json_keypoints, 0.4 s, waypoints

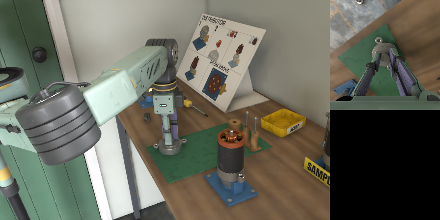R 618 -24 46, 0 0 -100, 43 90 0, 22. Base. Camera 457 -702 497, 20 86 -47, 96 -27 -9
{"arm": {"points": [618.6, -24.3, 166.2, 609.1, -43.4, 46.3, 627.1, -5.4, 46.1]}, "base": [0.0, 0.0, 0.000]}

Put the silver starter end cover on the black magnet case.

{"arm": {"points": [629.5, -50.3, 259.1, 622.4, -57.4, 139.1, 636.6, -43.1, 139.1]}}
